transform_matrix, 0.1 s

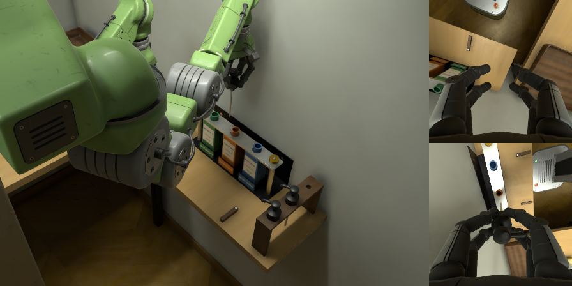R 599 59 317, 0 -1 -100, -98 18 0, 8, tips 19 -10 146, 18 14 145, -18 15 145, -18 -12 146. L 454 281 228, 0 0 -100, -31 95 0, 36, tips 19 26 146, 18 -25 147, -18 -25 147, -18 25 146. Base. Camera -161 -617 1089, 51 49 -71, 73 -69 5
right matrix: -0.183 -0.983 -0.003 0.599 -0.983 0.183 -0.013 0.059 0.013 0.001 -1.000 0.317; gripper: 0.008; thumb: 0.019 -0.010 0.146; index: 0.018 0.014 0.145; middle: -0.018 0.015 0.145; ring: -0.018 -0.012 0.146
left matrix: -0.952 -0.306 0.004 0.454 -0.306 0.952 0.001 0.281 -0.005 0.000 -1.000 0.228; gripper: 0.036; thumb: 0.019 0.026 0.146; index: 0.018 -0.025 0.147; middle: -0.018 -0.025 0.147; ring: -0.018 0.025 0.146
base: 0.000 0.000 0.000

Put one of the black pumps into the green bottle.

right matrix: -0.044 -0.999 0.005 0.598 -0.999 0.044 -0.004 0.099 0.004 -0.005 -1.000 0.314; gripper: 0.000; thumb: 0.018 0.011 0.134; index: 0.019 -0.019 0.126; middle: -0.017 -0.015 0.129; ring: -0.017 0.020 0.127
left matrix: -0.952 -0.306 0.005 0.454 -0.306 0.952 0.001 0.281 -0.005 -0.001 -1.000 0.228; thumb: 0.019 0.027 0.146; index: 0.018 -0.026 0.147; middle: -0.018 -0.026 0.147; ring: -0.018 0.025 0.147
